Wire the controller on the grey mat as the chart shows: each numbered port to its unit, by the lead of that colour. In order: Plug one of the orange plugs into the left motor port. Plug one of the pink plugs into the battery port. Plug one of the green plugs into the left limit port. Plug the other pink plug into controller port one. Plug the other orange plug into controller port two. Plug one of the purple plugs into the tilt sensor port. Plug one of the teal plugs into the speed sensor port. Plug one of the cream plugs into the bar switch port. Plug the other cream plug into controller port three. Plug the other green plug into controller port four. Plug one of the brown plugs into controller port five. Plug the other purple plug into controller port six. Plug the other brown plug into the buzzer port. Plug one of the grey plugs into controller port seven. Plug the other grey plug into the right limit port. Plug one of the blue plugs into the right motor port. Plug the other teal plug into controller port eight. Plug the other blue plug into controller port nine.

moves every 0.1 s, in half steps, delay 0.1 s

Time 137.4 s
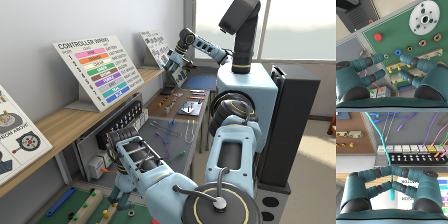C526 R498568510455588514472501404000t519495607i519505607m481506609r481493609e586554531 L471622346500600500437500423026t519521609i519479609m481479609r481521609e516560285

R469616395492500481500
R466618398492500479500
R463620403492500479500e394498496
R463622411494498479500
R461628432494498479500
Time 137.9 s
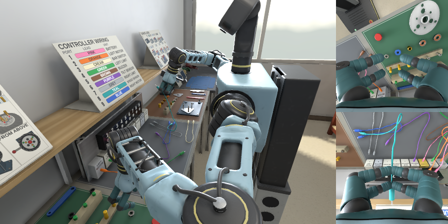C526 R491592489467594510472500404000t519495607i519505607m481506609r481493609e569553532 L471622347500600500437500423026t519521609i519479609m481479609r481521609e516561285

R458636456494498479500
R456644484492500479500
R456648505492500479500
R460650518494500481500
R463650523494500481500e450544479
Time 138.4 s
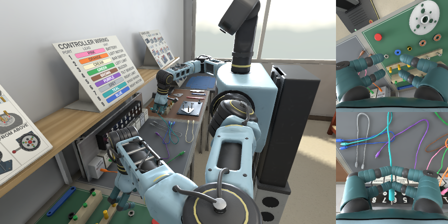C526 R482620483482598505472500404000t519495607i519505607m481506609r481493609e552559529 L470622346500600500437500423026t519521609i519479609m481479609r481521609e517561285

R468648524495500483500
R468644524495500485500
R455626526496500487500
R438604529497500488500
R420574532498500492500
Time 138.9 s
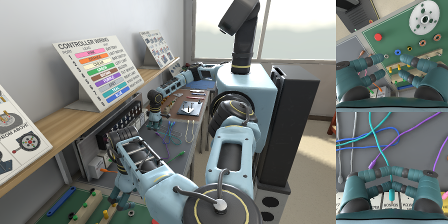C526 R474648487495600501472500404000t519495607i519505607m481506609r481494609e541568524 L471622346500600500437500423026t519521609i519479609m481479609r481521609e517561285

R413552530498500494500
R424532525499500496500
R442520517
R465510510
hold
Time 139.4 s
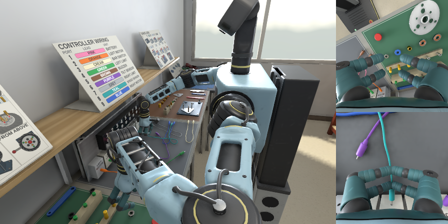C526 R460658492501600500472500404000t519495607i519505607m481506609r481493609e529575514 L470622346500600500437500423026t519521609i519479609m481479609r481521609e517561285

hold
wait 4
R502498501
hold
R501498504
hold
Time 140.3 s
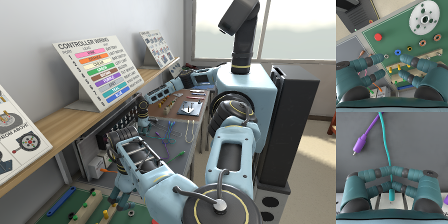C526 R458658493500600500472500404000t519495607i519505607m481506609r481493609e528576512 L471622346500600500437500423026t519521609i519479609m481479609r481521609e517561285

hold
hold
hold
R502498501499500496500
R501498502497500488500
R499496502495500483500
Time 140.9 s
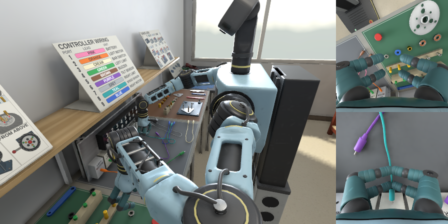C526 R458658493501600500472500404000t519495607i519505607m481506609r481493609e527576512 L471622346500600500437500423026t519521609i519479609m481479609r481521609e517561285

R496496501494500479500
R496496501496500478500
R496496501495500476500
R496496501494500481500
R496500501
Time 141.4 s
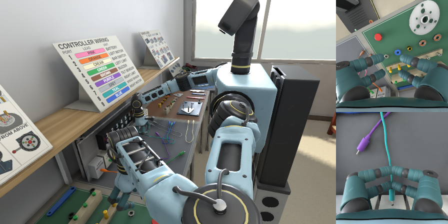C526 R457658493516599496472500404000t519495607i519505607m481506609r481493609e522577505 L470622346500600500437500423026t519521609i519479609m481479609r481521609e517561285

R494504502
R494506502
R492504502
R492502502
hold
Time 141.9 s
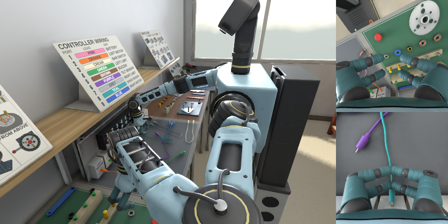C526 R456658493519598494472500404000t519495607i519505607m481506609r481493609e518578499 L471622346500600500437500423026t519521609i519479609m481479609r481521609e517561285

R502500501500500500500
R502500501
hold
hold
hold
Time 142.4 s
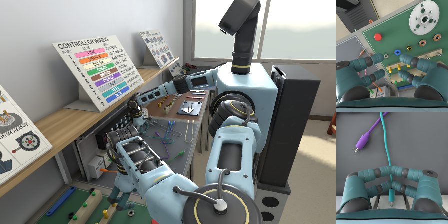C526 R456658493519598494472500404000t519495607i519505607m481506609r481493609e518579499 L471622346500600501437500423026t519521609i519479609m481479609r481521609e517561285

hold
hold
R500496500501500504500
R500490500503500510500
R499486502504500513500
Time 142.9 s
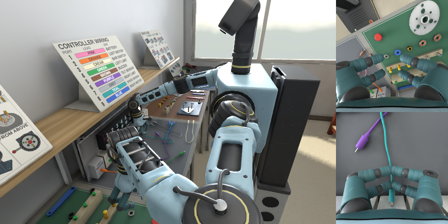C526 R456658493519598495472500404000t519495607i519505607m481506609r481493609e518579499 L470622346500600501437500423026t519521609i519479609m481479609r481521609e517561285

R499484504505500515500
R497486503505500515500
R497488503505500515500t500509493i500487489m500485486r500515486
R496492501503500512500
R499492502501500510500
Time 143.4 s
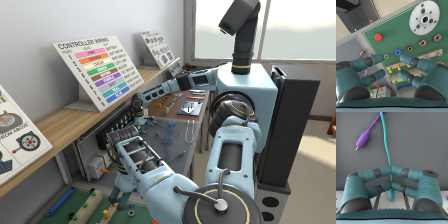C526 R456656494509600498472501404000t519495607i519505607m481506609r481493609e522577506 L471622346500600501437500423026t519521609i519479609m481479609r481521609e517561285

hold
hold
R502496499501500502500
hold
hold
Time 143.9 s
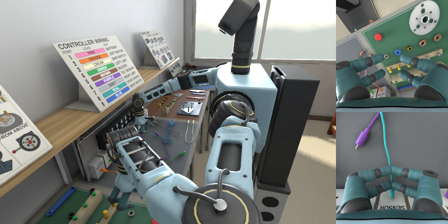C526 R455656494506600498472500404000t519495607i519505607m481506609r481493609e524576508 L471622346500600500437500423026t519521609i519479609m481479609r481521609e517561285

hold
R501496502
R497496503
R493494504501500502500
R488496503
R487496504
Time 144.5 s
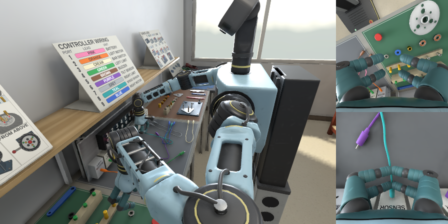C526 R455656494506600499472500404000t519495607i519505607m481506609r481493609e523576508 L471622346500600500437500423026t519521609i519479609m481479609r481521609e517561285

R485498506
R481498508
R481498508
R479496506
R476496509
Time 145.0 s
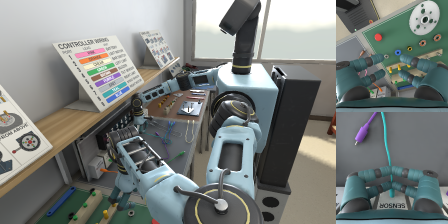C526 R454656494506600499472500404000t519495607i519505607m481506610r481493609e522576506 L471622346500600501437500423026t519521609i519479609m481479609r481521609e517561285

R501500502500500500500
hold
R506500498
hold
hold
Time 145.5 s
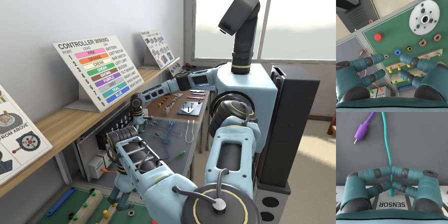C526 R453656495506600499472501404000t519495607i519505607m481507610r481493610e522576506 L470622346500600500437500423026t519521609i519479609m481479609r481521609e516561285

hold
hold
hold
R502498501
R504496501501500502500t500507494i500489490m500486486r500514487
R506496500t500499498i500498496m500495492r500505493
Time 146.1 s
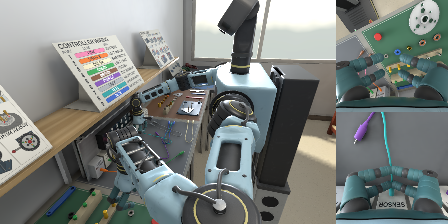C526 R453656494506600499472500404000t519495607i519505607m481507610r481493610e522577506 L470622346500600500437500423026t519521609i519479609m481479609r481521609e517561285

R508494500t500489501i500511501m500509498r500492498
R512490499t500485502i500515502m500514499r500486500
R520484496i500515502m500515501r500485501
R531480493t500493501i500509501m500509501r500491501
R549478488
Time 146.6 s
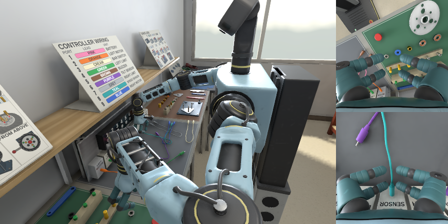C526 R454654494505600499472501404019t519482609i519517609m481518609r481483609e523576508 L471622346500600501437500423026t519521609i519479609m481479609r481521609e517561285

R570478482499500502500
R591482477499502502500
R616488476501508502500e577482563
R631494484500520500500
R637498505500538500500
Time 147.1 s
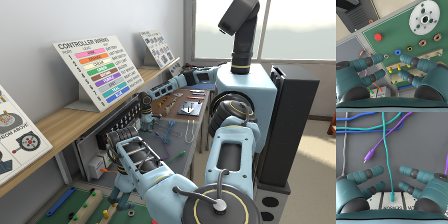C526 R468651491503600500471501404026t519479609i519521609m481521609r481479609e534573518 L471622346500600501437500423026t519521609i519479609m481479609r481521609e517561285

R631498532500556500500
R624498559500572500500
R615496579502584499500
R610494590502592499500
R607494595502596499500
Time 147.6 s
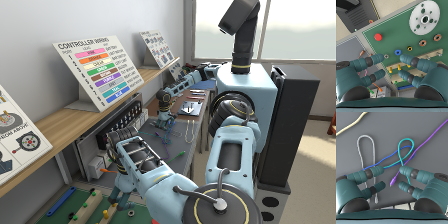C526 R493650497501600500438501421026t519479609i519521609m481521609r481479609e557569529 L471622346500600501437500423026t519521609i519479609m481479609r481521609e517561285

R606494596502598499500
R604494599502596499500
R602492599500590500500
R597494596500582500500
R591494588500568500500
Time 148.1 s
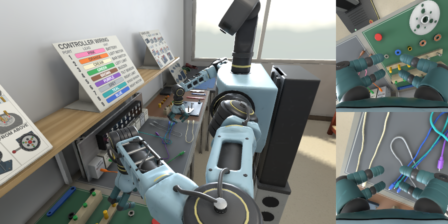C526 R513649516501600500403501476026t519479609i519521609m481521609r481479609e582563531 L471622347500600501437500423026t519521609i519479609m481479609r481521609e517561285

R577500575502554499500
R561510557502540499500
R541522540502526499500
R523532522
R512530511
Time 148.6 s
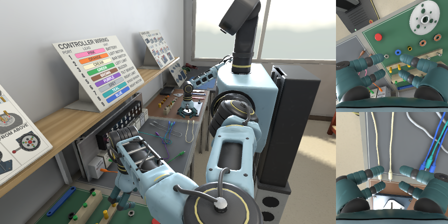C526 R528650531500600500401500514026t519479609i519521609m481521609r481479609e595558528 L471622347500600500437500423026t519521609i519479609m481479609r481521609e516561285

R505520503
hold
hold
hold
hold
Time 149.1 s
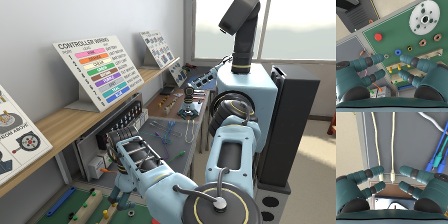C526 R529654532500600500401500516026t519479609i519521609m481521609r481479609e594559529 L471622347500600500437500423026t519521609i519479609m481479609r481521609e517561285

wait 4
R501500498
R501500496
hold
hold
hold
R500514500502500501500t500505500i500495500m500495500r500505500
R500530500504500501500t500502499i500497499m500497499r500503499
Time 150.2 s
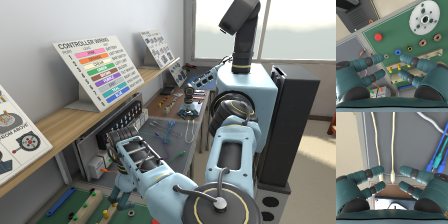C526 R529654532500600500401500516026t519479609i519521609m481521609r481479609e594559529 L471622347500600500437500423026t519521609i519479609m481479609r481521609e517561285

R498548499506500500500t500505497i500492496m500492496r500508496
R498556499508500500500t500502499i500498499m500498499r500502499
R499554498508500500500t500504498i500494497m500494497r500506497
R502546499t500500501i500500501m500500501r500500501
R502528499504500501500t500502500i500496499m500496499r500504499
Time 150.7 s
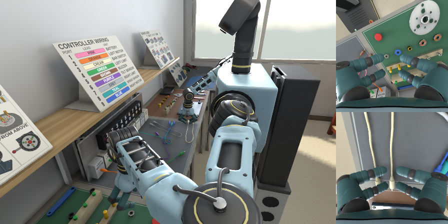C526 R529663532501600504401500516014t519484607i519515607m481515607r481485607e589562530 L471622347500600500437500423026t519521609i519479609m481479609r481521609e516561285

Rt500499502i500503503m500502503r500497503
R502504499502500499500
R502500499m500503502r500497502
hold
hold
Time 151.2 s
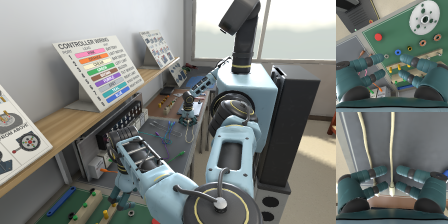C526 R529667532501600506401500516016t519484609i519516609m481516609r481484609e587563530 L471622347500600500437500423026t519521609i519479609m481479609r481521609e517561285

Rt500505500i500495500m500495500r500505500
Rm500495500
Rt500505500i500495500m500495500r500505500
Rt500505500i500495500m500495500r500505500
Rt500505500i500495500m500495500r500505500
Rt500505500i500495500m500495500r500505500
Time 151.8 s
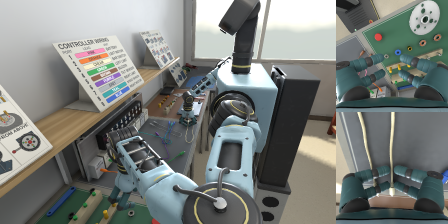C526 R529667532501600506401500516004t519490609i519511609m481511609r481490609e587563530 L471622347500600500437500423026t519521609i519479609m481479609r481521609e517561285

Rt500504500i500495500m500501500r500499500
Rt500502498i500496497m500495497r500504497
Rt500503498i500496497r500506497
Rm500494497r500506497
hold
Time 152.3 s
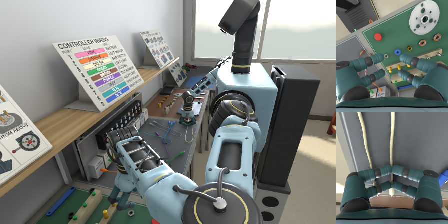C526 R529666532501600506401500516000t519494609i519507609m481508609r481492609e587563530 L471622347500600500437500423026t519521609i519479609m481479609r481521609e517561285

Ri500496497m500495497r500505497
Rt500503498i500495497m500494497
Ri500494496m500494496r500506496
R502498499t500504497m500493495r500507495
R502486499i500493495
R502470499m500492495r500508495
R501442496500496500500t500505496i500492494m500491494r500509494
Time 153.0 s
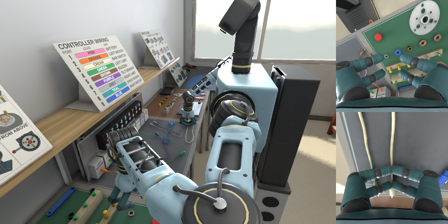C526 R529666532501600506401500516000t519495609i519506609m481507609r481493609e588563530 L471622347500600500437500423026t519521609i519479609m481479609r481521609e517561285

R497418488500492500500m500491493r500509493
R488394468499482498500i500491493m500490492r500510492e540482488 Le501500502
R480382447498472499500t500506496
R472378427498462499500i500491492m500489491r500511491
R468380413497456497500t500506495i500490492
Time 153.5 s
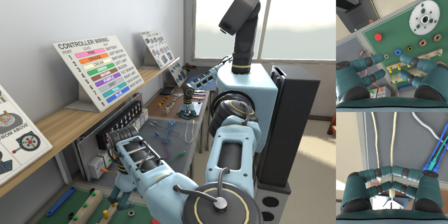C526 R527650528501600506400500508000t519495608i519506608m481507609r481493609e594559529 L471622347500600500437500423026t519521609i519479609m481479609r481521609e517561285

R464386406497450497500t500506495m500488491r500512491
R457396404497446497500t500507495i500489491m500488490r500512490
R447420399497442497500t500507494m500487489r500513489
R433448395497438497500i500488490
R422478390497438497500t500508494i500488489m500486488r500514488
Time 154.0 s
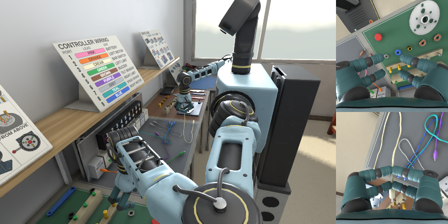C526 R519628510500600505403501475000t519495608i519506608m481507609r481493609e591559530 L471622347500600500437500423026t519521609i519479609m481479609r481521609e516561285

R413498388495436497500t500508494i500487489
R406510388495438497500t500508493i500487488m500485487r500515487e349520499
R405516390496438499500t500509493i500486488m500485486r500515486e349522482
R405524397496438501500e353522468
R405538405496438501500e367528460
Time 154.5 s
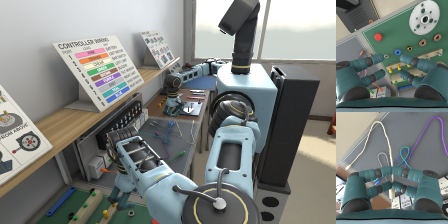C526 R502627489501600503423503436000t519495608i519505608m481507609r481493609e563564531 L470622347500600500437500423026t519521609i519479609m481479609r481521609e517561285

R406564423496440501500e381534452
R408586442496444501500
R407604461497450503500
R407612473497456503500
R399604490497464505500
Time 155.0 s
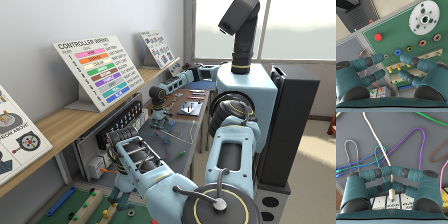C526 R482639474502600501455502411000t519496608i519505608m481506609r481493609e539571522 L470622346500600500437500423026t519521609i519479609m481479609r481521609e517561285

R390588503499472504500
R392566517499482504500
R400544523
R421526523
R443514519
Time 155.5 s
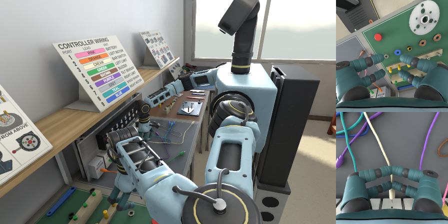C526 R461656473502600500472500404000t519496608i519505608m481506609r481494609e525579508 L470622346500600500437500423026t519521609i519479609m481479609r481521609e517561285

R467508514
hold
hold
hold
hold
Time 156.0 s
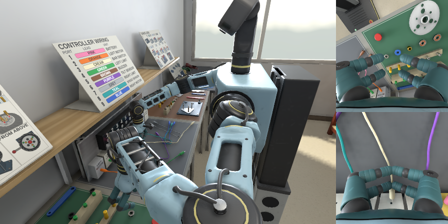C526 R453658476500600500473500404000t519496608i519505608m481506609r481494609e521580503 L471622346500600501437500423026t519521609i519479609m481479609r481521609e517561285

hold
hold
hold
hold
R503498503
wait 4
R501496504500500492500
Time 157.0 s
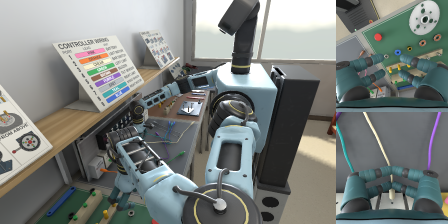C526 R453658476500600500472500404000t519496608i519505608m481506609r481494609e521580503 L470622346500600501437500423026t519521609i519479609m481479609r481521609e517561285

R499492504498500486500
R495488506494500481500
R495486504494500479500
R494490502
R492498502
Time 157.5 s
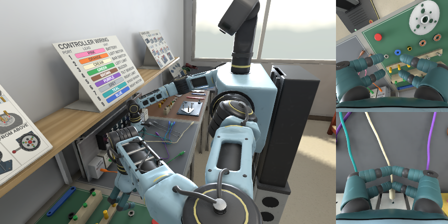C526 R453657477511599497472500404000t519496608i519505608m481506609r481494609e518580499 L470622346500600500437500423026t519521609i519479609m481479609r481521609e517561285

R493504504
R493504504
R493498504501500502500
R495496504501500504500
R497496503
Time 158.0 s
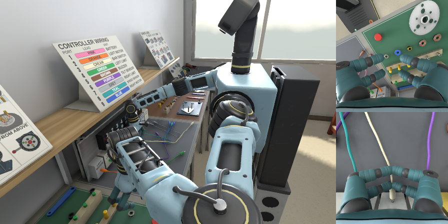C526 R451657477512599497472500404000t519496608i519505608m481506609r481494609e516580495 L471622346500600501437500423026t519521609i519479609m481479609r481521609e517561285

hold
hold
hold
R494496502501500504500
R490494503502500506500
R488490503503500510500
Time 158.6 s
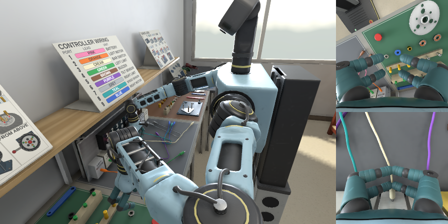C526 R451657477511599498473501404000t519496608i519505608m481506609r481494609e516580495 L471622346500600501437500423026t519521609i519479609m481479609r481521609e517561285

R485490505501500510500e500488506
R485492505501500510500
R481492508
R481494508
R481496508
